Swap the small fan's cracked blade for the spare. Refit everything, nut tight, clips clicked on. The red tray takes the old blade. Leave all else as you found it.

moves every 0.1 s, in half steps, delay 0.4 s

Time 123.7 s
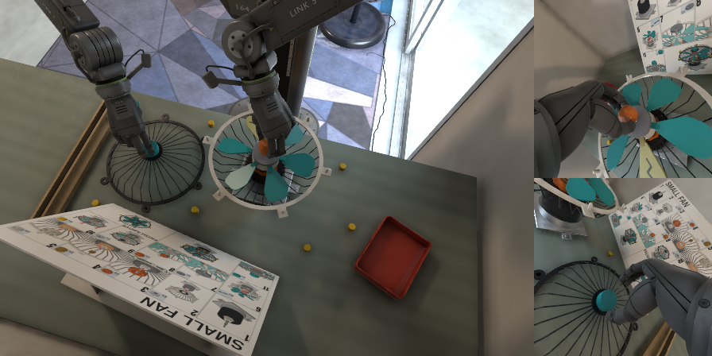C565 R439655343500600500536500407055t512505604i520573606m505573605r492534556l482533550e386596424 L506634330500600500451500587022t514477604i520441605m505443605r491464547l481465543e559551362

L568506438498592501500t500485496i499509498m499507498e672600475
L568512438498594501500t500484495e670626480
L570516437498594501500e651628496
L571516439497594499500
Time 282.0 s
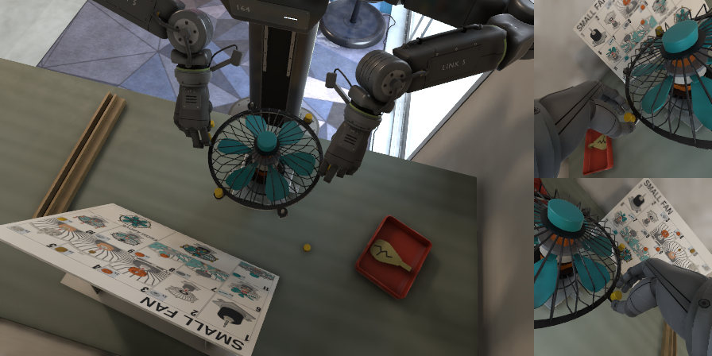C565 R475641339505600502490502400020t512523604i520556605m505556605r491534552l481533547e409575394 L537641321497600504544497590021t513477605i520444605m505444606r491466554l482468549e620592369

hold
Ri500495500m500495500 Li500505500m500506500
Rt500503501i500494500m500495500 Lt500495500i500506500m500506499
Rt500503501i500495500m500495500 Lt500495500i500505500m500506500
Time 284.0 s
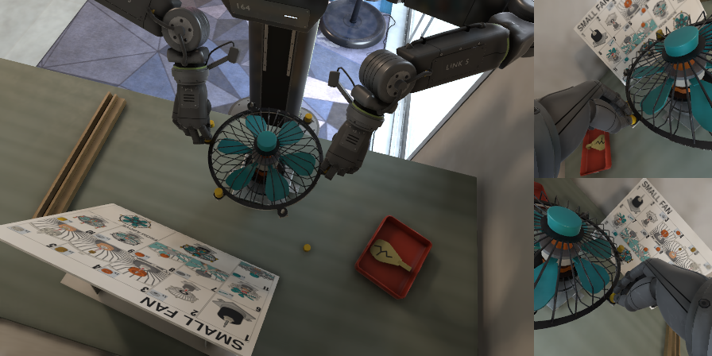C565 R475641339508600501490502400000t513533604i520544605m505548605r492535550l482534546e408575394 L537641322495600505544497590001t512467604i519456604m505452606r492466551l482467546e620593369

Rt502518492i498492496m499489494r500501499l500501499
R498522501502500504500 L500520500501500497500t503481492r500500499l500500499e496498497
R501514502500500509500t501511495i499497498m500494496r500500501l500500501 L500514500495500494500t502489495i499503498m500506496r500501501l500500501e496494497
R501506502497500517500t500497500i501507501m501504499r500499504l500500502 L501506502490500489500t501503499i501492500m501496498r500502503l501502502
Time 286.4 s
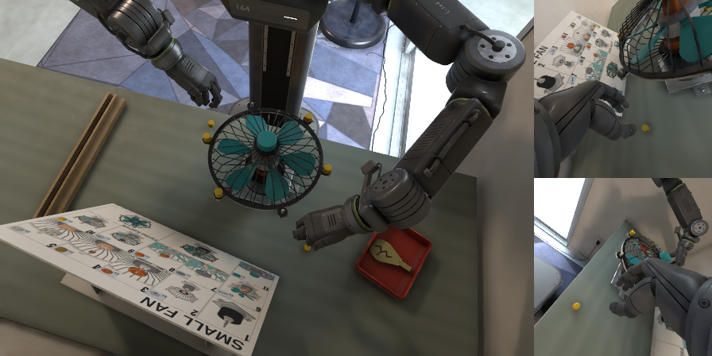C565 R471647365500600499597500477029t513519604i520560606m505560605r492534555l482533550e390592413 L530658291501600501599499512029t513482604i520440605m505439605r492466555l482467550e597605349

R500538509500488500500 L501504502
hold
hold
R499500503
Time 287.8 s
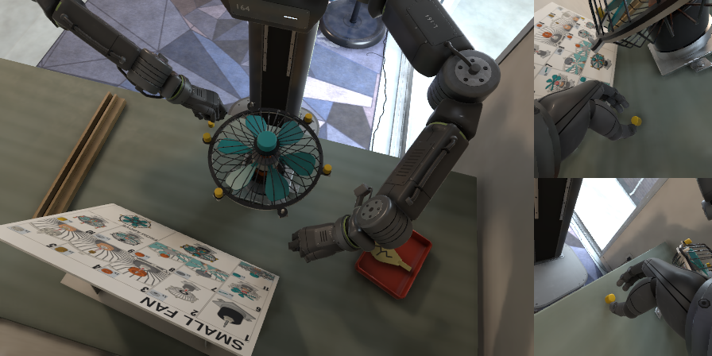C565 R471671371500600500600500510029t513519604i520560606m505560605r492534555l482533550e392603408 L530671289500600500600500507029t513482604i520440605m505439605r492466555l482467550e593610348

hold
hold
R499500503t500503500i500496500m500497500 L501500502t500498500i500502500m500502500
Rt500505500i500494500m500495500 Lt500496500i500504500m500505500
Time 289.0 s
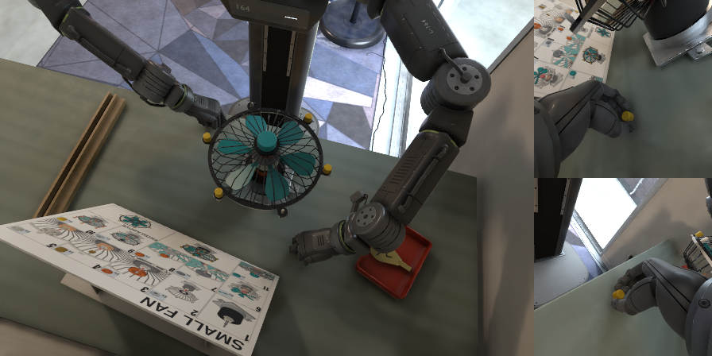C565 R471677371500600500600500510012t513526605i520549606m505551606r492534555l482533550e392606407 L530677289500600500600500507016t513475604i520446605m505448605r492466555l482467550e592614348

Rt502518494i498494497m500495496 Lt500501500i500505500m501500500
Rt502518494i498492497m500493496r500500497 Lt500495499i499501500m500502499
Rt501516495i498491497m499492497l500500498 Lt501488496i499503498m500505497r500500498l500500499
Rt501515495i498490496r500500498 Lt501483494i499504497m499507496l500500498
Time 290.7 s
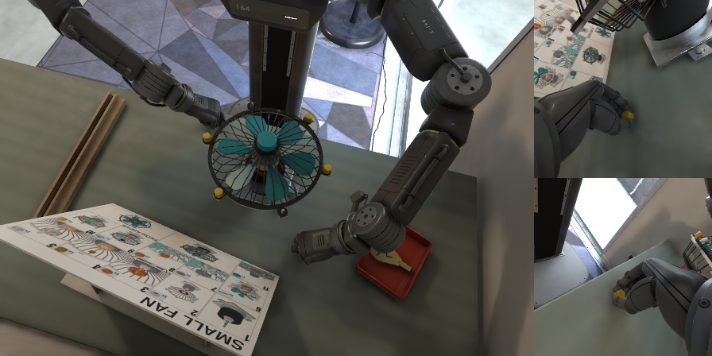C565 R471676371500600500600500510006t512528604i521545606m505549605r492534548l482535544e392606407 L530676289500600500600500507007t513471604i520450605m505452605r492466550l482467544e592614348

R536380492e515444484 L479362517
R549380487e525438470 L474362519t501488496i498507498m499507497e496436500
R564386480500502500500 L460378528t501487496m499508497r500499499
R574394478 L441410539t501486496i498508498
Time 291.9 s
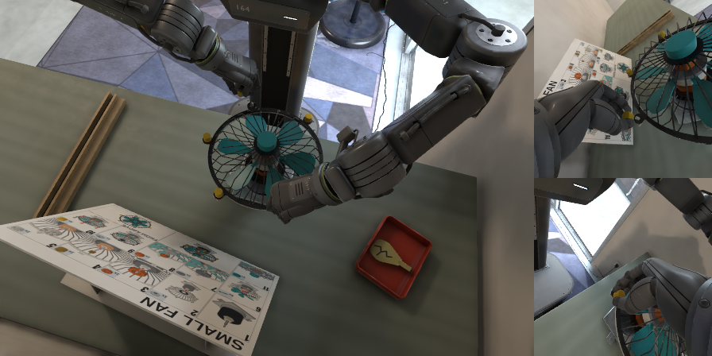C565 R495636363499600500600501508006t512528604i521545606m505549605r491535547l482535543e407583392 L514637299501600500600499507007t513472604i520451605m505453606r492464547l482465543e592593348

hold
Rt503515494i497491496m500493497r500501500
hold
hold
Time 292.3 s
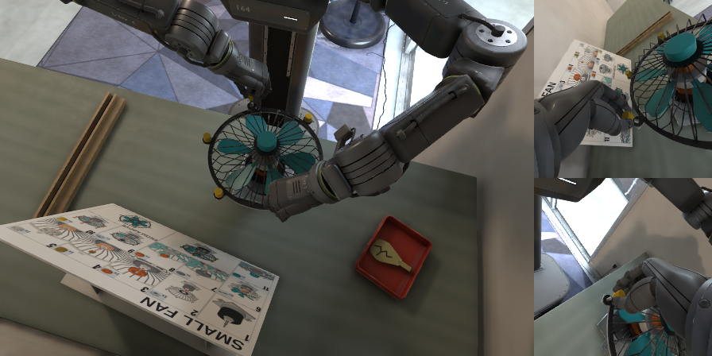C565 R498637362500600500600500508006t512528604i521545606m505549605r491535547l482535543e409582390 L514637299500600500600500507007t513472604i520451605m505453606r492464547l482465543e592593348

hold
hold
R499502503 L499500503
R499506503 L499506503
R499510503 L499510503
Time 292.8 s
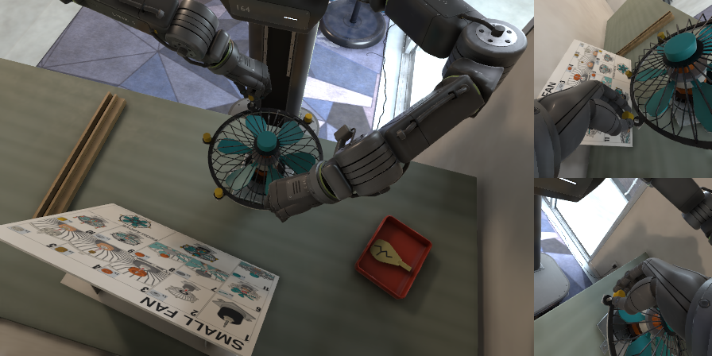C565 R498637362500600500600500508006t513528604i521545605m505549605r491536547l482535543e409583390 L514637299500600500600500507007t513472604i520451605m505453606r492464547l482465543e592593348

R499512503 L501512502
R499514503 L500512500
R500514504 L500512500
R502510504 L501510502
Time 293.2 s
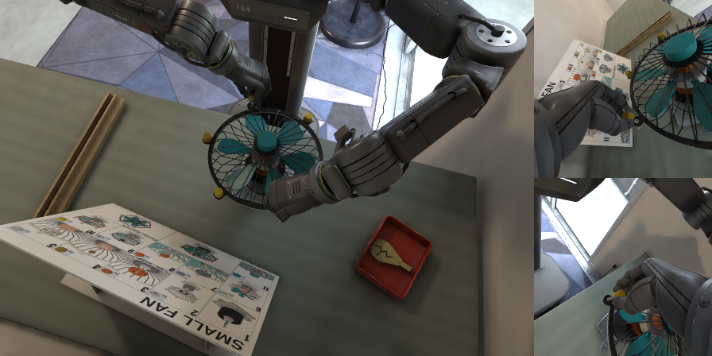C565 R498637362500600500600500508006t513528604i521545605m505549605r491536547l482535543e409583390 L514637299500600500600500507007t513472604i520451605m505453606r492464547l482465543e592594348

R501508502 L499508503
R501506502 L499506503
R499506503 L499506503
R499506503 L499506503e495496498
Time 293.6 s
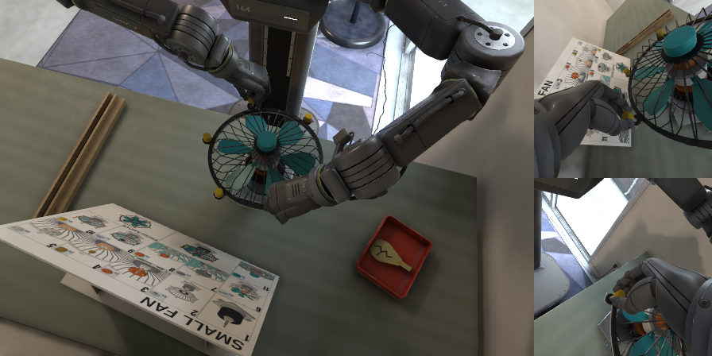C565 R498640362500600500600500508006t513528604i521545605m505549605r491536547l482535543e409584389 L514640299500600500600500507007t513472604i520451605m505453606r492464547l482465543e592595348

R499506503 L501506502
R499508503 L501506502
R499508503 L501506502
R501508502 L499508503
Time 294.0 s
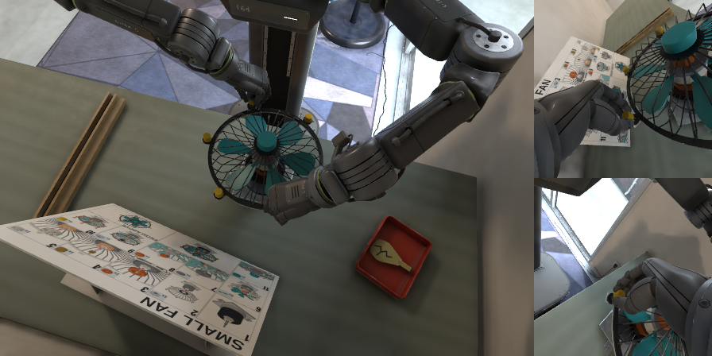C565 R498641362500600500600500508006t513528604i521545605m505549605r491536547l482535543e409585389 L514641299500600500600500507007t513472604i520451605m505453606r492464547l482465543e592595348

R501506502
hold
R499502503
Rt501515495
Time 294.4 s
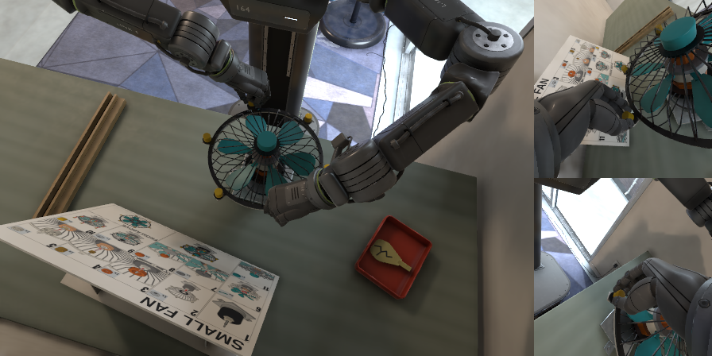C565 R498642362500600500600500508006t513528604i521545605m505549605r491536547l482535543e409585389 L514642299500600500600500507007t513472604i520451605m505453606r492464547l482465543e592595348

hold
hold
Rt501511497i498494498m500495498 Lt501492498i499504499m500504498
Rt501503499i499498499m500498499 Lt500498500i500501500m500501500
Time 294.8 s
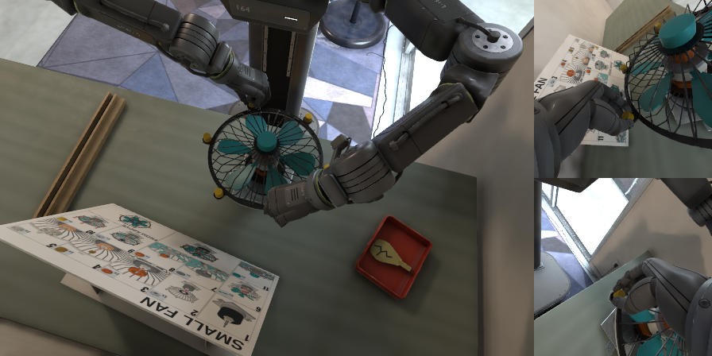C565 R498643362500600500600500508006t513528604i521545605m505549605r491536547l482535543e409586389 L514643299500600500600500507007t513472604i520451605m505453606r492464547l482465543e592595348

Rt501500500i500501500m500501500 Lt500501500i500499500m500499500
Rt500499500i500501500m500501500 Lt500501500i500499500m500498500
Rt500498500i500502500m500502500 Lt500501500i500498500m500498500
Rt500498500i500502500m500502500 Lt500502500i500497500m500497500
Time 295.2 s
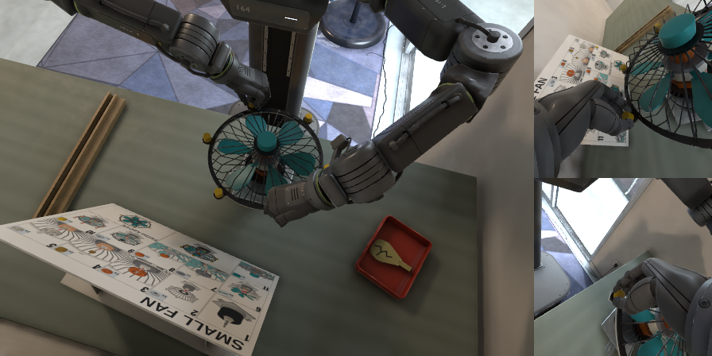C565 R498643362500600500600500508007t512528604i521545605m505549605r491536547l482535543e409586389 L514643299500600500600500507008t513472604i520451605m505453606r492464547l482465543e592595348

Rt500495500i500507500m500506500r500500501l500500501 Lt500505500i500495500m500493500r500500501l500500501
Rt500496500i500509500m500505500r500499504l500499503 Lr500501504l500502502
Rt500498500i499507500r500499503 Lt500502500r500501503l501503503
Rt500501500r500498505l501499504 Lt500499500r500502505l500501503
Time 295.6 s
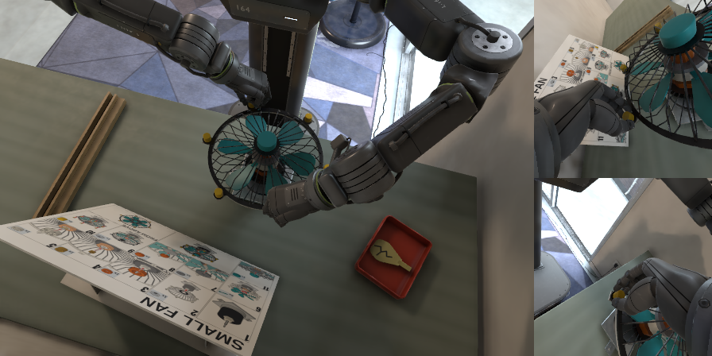C565 R498643362500600500600500508011t512525604i521547606m505551605r491536547l482535543e409586389 L514643299500600500600500507012t513475605i520449606m505451606r492464547l482465543e592595348

R501498502t500501500r500500503l500500503 L501498502502500499500t500499500r500500503l500500502
R500494500504500503500r500501503 L499494503505500497500r500499503l500500502
R500488500509500505500r500500502 L499488503509500496500r500500502
R500484500512500506500l500500501 L499484503511500495500l500500501
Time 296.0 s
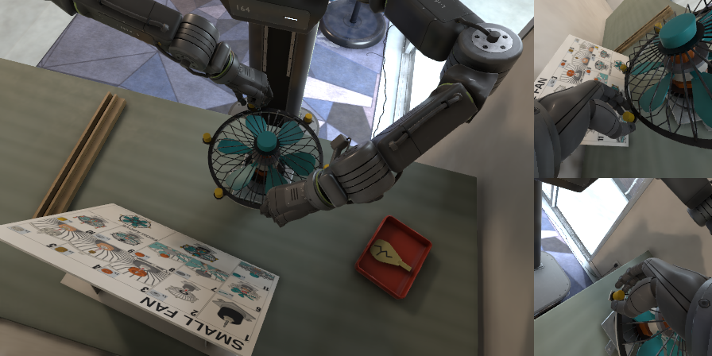C565 R498643362500600500600500508022t512522604i520556606m505556605r491535550l481534545e409586389 L514643299500600500600500507021t513478605i520444606m505444606r492465550l482467545e592595348

R502484499510500506500 L499484503511500495500l500500501
Rr500500501 Lr500500501l500500501
R501494502504500503500r500500501l501500501 Lr500500501l500500501
Ll501500501
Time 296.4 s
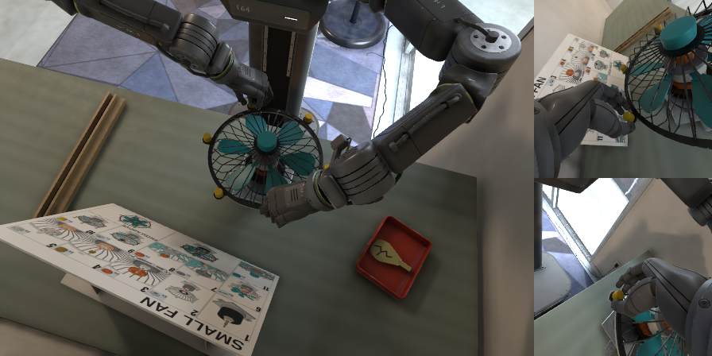C565 R498642362498600503600501508021t512523604i520556606m505556605r491535554l481534548e410585388 L514642299502600503600498507021t513478605i520444606m505444606r492465554l482467548e590595347

Rt500502501i500495500m501496500l501499501 Lt500496500i500505500m500505500r500501501l501500501
R499500503t500504501i500494500m501495500 Lt500494500i500506500m500506500
Rt500505500i500494500m500495500e502496499 Li500506500m500506500l500500501
Rt500506500i500493500m500494500 Lt500495500i500507500m500506500
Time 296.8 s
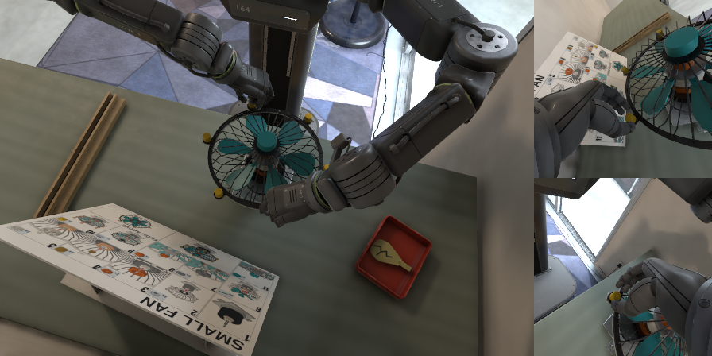C565 R498641362496600506600504508021t512523604i520556606m505556605r491534555l482534549e412585387 L514641299504600507600496506021t513478605i520444606m505444606r492466555l482467549e589594346

Rt500506500i500494500m500495500 Lt500495500i500506500m500506500
Rt500505500i500493500m500494500 Lt500495499i500507499m500504499
Rt501505498i499496498m500497498 Lt500494498i499504498m500504498
Rt501508497i499496498m499496498r500500499l500500499 Lt500493497i499503498m500504497r500500498l500500498
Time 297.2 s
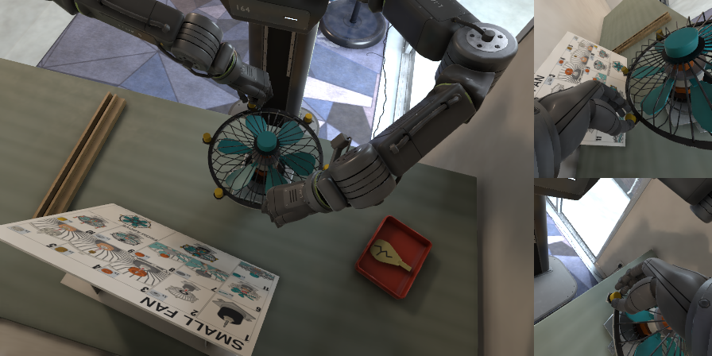C565 R498641362496600507600504508012t512526605i520550606m505551605r492534555l482533550e412584387 L514641299504600507600496506010t513472605i520450606m505450606r492466556l482467550e589594346

Rt501509497i499496498m499495497r500500498l500500498 Lt500493498i499504499m500505498
R498502501t500508498i499496499m500494498 L501502502t500492497i499504499m500506497r500500497
R498506501t500509498i499495499m500493498r500500498l500500498 L501506502t501491497m500507497l501500498
R498510501t501510497r500500498l500501498 L501510502t501490497i499504498r500500498
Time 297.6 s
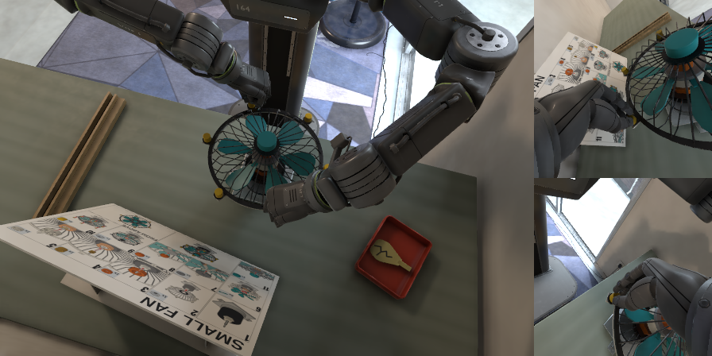C565 R498640362496600507600504508002t513531604i520544605m506548606r492534555l482533550e412584387 L514640299504600507600496506001t513468604i520456605m505453606r492467556l482467550e589594346

R499512503t501511496i499495498m499492497r500500498 L501512502t501488496m499508496r500499498l500499498
R498516501t501513495i499495498m499492496r500500498 L501516502t501487495i499505498
R500518500 L501518502t502486495i498505498m499509496r500499498l500499499
R500522500t502515494i498495498m500491496r500501498l500500499 L500522500t502485494l500500499
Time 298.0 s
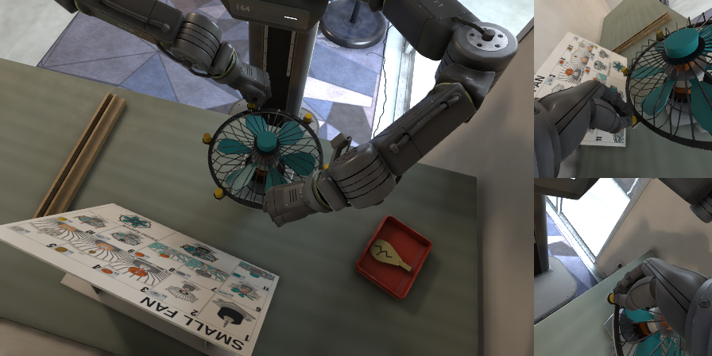C565 R498640362496600506600503508000t513533604i520542605m505548606r492534553l482533547e412584387 L514641299503600507600496507000t513468604i520458605m506453606r492467553l482467548e589594346

R500524500t502517494i498495498l500500498 L500524500t503484494i498506498m500510496r500499498l500500498
Rt502518493i498494498m500490496r500501498 Lt503482493i498506497m500510495
Rt503519492i498493497m499489495
Rt503520491r500501499l500501499 Lt504480491i498507496m499511494r499499499l500499499
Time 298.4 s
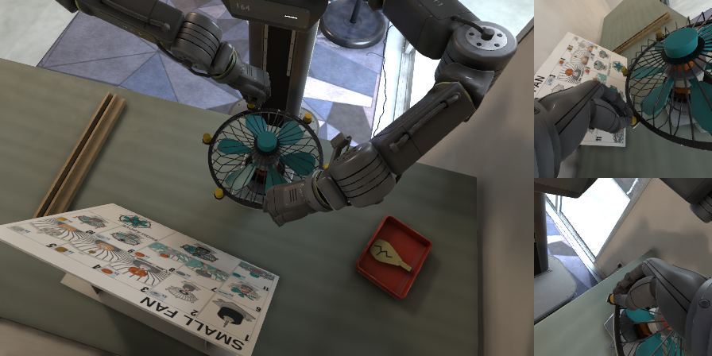C565 R498641362496600506600503508000t512532604i520540605m505547605r492534551l482534546e412584387 L514641299503600506600496507000t512468604i520458605m505453605r492466551l482466546e589595346

Rt503521491i498493496m499488494r500501499
Rt503523490r500501499 Lt504479491m499512494r500499498
Ri498492496r500500499l500500499 Ll500500499
R496516497496500497500t503519492i498495497m500491495l501500500 L503516501496500502500t504482493i499505498m499509495r500500499l501500500
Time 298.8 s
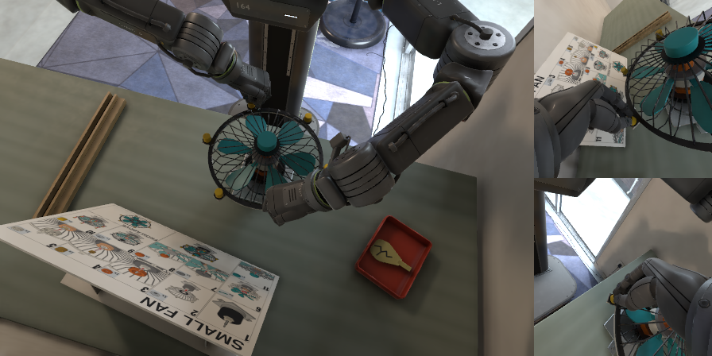C565 R499641362496600506600503508000t512532604i519540605m505547606r492535549l482534544e412585387 L514641299503600506600496507000t511468604i519458604m506453606r492465549l482466544e588595346

R497508499489500492500t502505497i500505500m501500498r500498502l500500501 L504508500489500505500t502495497i500495500m499500498r500500502l500500502
R497498499487500491500t501491500i501516501m501510499r500497505l500499504 L505500502487500506500t502509500i501485501m500490499r500503505l501502504
R499488498t501486501i501517501m501512500r500499506l501498506 L503488501t502513501i502484501m500487500r500502504l500501504
R500474500t501483502i501520502m501513501r500500505l501498505 L500474500t502517502i502482502m500487501r500501503
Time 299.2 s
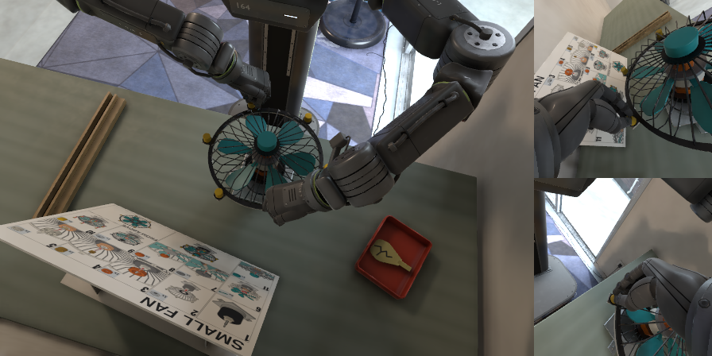C565 R498641363496600506600503508000t512532604i520540604m504547605r492536548l481535543e412585387 L514641299503600506600496507000t511468604i519459604m506453606r492464547l482465543e589595346

R500462504t500490501i500508500m501503500 L502458504t501512502i500494501m500497501r500500502l500500501
R499448516m500501500r500500502e497474512 L504438498t500505500i499497500m500498500l500500501
R497436526t500495500i499505500m500505500e494464520 L509422487t499506500i499494500m500494500r500500502l500500501
R495428545t500489500i500511500m500512500 L515414471t499510500i499488500m500488500l500500501
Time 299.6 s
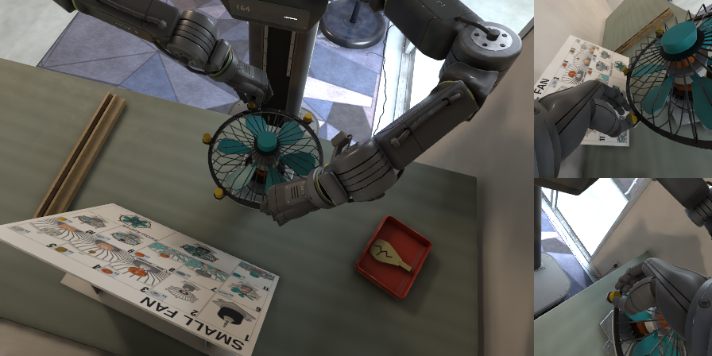C565 R498640361500600500600500507024t513522604i520557605m505559605r492534554l482533549e409585389 L514640298501600501600499507023t513478604i521443605m506441605r492466552l482466547e592594348

R492428566t500487500i500513500m500514500 L522416458t500512500i500487500m500487500r500500502l500500501e469466495
R490436580 L522430458
R488446581 L518444464
R491456569 L512464479t500502500l501501501
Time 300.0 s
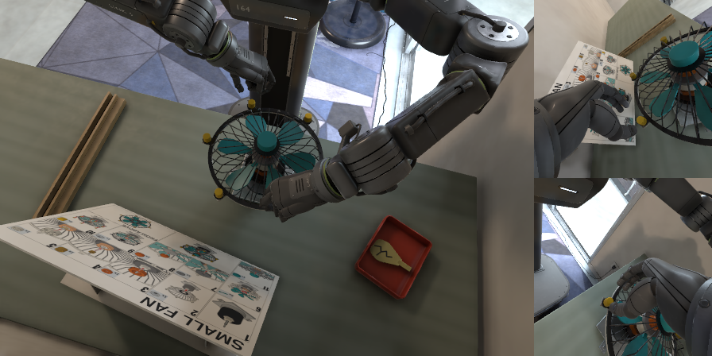C565 R498630365500600500600500507038t513514605i520565605m505565605r492534555l482533550e408579392 L515629296501600500600499507040t513487605i520435606m506435605r492466554l482466548e591590348

R495468554
R497480535 L503494496
hold
hold
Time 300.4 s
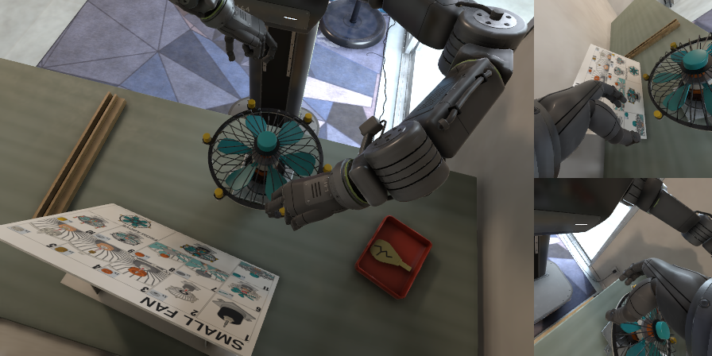C565 R496620377500600499600500507057t513505605i520574605m505574605r492534556l482533550e404574400 L519619290501600501600499507056t513495605i520426605m506426605r492466555l482467549e586586347

hold
hold
hold
hold
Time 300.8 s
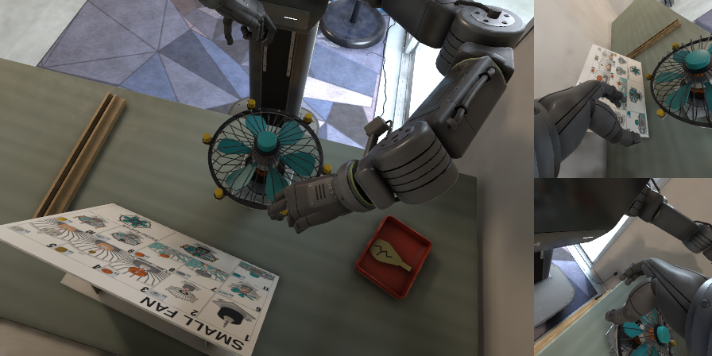C565 R496618381500600500600500507057t513505605i520574605m505574605r492534555l482533550e403573402 L519618289501600500600499507057t513496605i520426605m506426605r492466555l482467550e586586347

hold
hold
hold
hold
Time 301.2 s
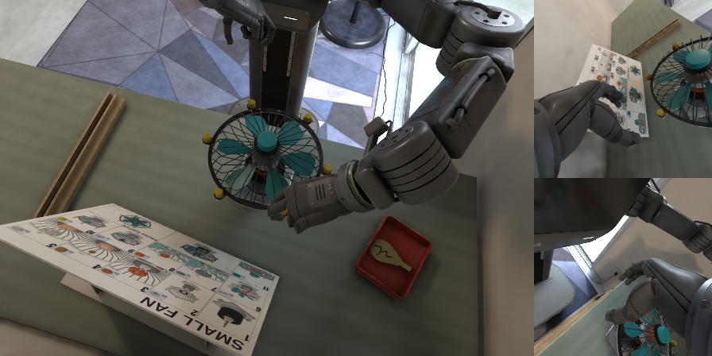C565 R496618381500600500600500507057t513505605i520574605m505574605r492534556l482533550e403573402 L519618289501600500600499507057t513496605i520426605m506426605r492466555l482467550e586586347

hold
hold
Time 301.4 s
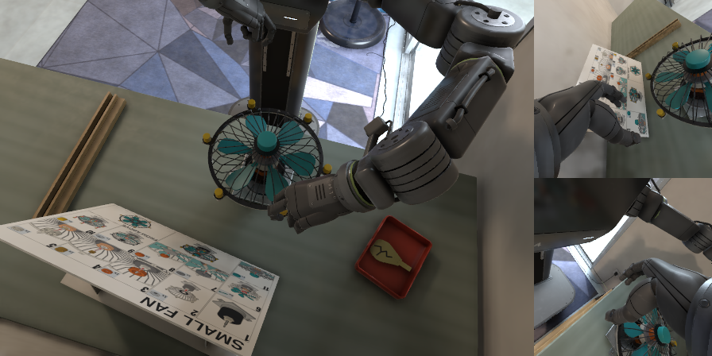C565 R496618381500600500600500507057t513505605i520574605m505574605r492534556l482533550e403573402 L519618289501600500600499507057t513496605i520426605m506426605r492466555l482467550e586586347

hold
hold
L499498503
done
